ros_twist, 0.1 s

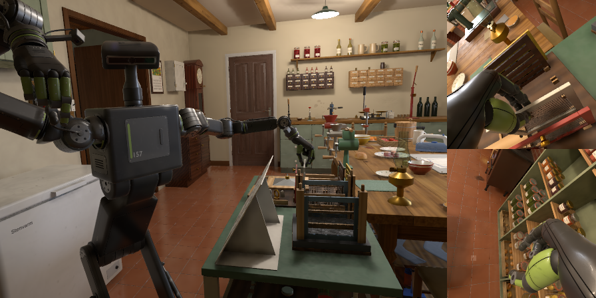R 374 -356 488, 0 0 -100, 100 0 0, 22, tips 15 21 124, 15 72 125, 6 43 74, -10 40 66, -21 39 60. L 279 733 182, -3 -2 -100, -87 -49 4, 2, tips 15 -37 124, 24 -54 126, 6 -55 125, -10 -40 58, -21 -40 53. Base. Camera 990 -547 514, -69 70 -17, 72 69 -4

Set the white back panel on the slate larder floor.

right_twist: {linear: {x: 0.000, y: 0.000, z: 0.000}, angular: {x: 0.00, y: 0.00, z: 0.00}}
right_gripper: {position: 0.022}
right_thumb: {thumb_x: 0.000, thumb_y: 0.000, thumb_z: 0.000}
right_index: {index_x: 0.000, index_y: 0.000, index_z: 0.000}
right_middle: {middle_x: 0.000, middle_y: 0.000, middle_z: 0.000}
right_ring: {ring_x: 0.000, ring_y: 0.000, ring_z: 0.000}
right_little: {little_x: 0.000, little_y: 0.000, little_z: 0.000}
left_twist: {linear: {x: 0.001, y: 0.004, z: 0.214}, angular: {x: 0.00, y: 0.00, z: 0.00}}
left_gripper: {position: 0.000}
left_thumb: {thumb_x: 0.000, thumb_y: 0.000, thumb_z: 0.000}
left_index: {index_x: 0.000, index_y: 0.000, index_z: 0.000}
left_middle: {middle_x: 0.000, middle_y: 0.000, middle_z: 0.000}
left_ring: {ring_x: 0.000, ring_y: 0.000, ring_z: 0.000}
left_little: {little_x: 0.000, little_y: 0.000, little_z: 0.000}
cmd_vel: {linear: {x: 0.000, y: 0.000}, angular: {z: 0.00}}
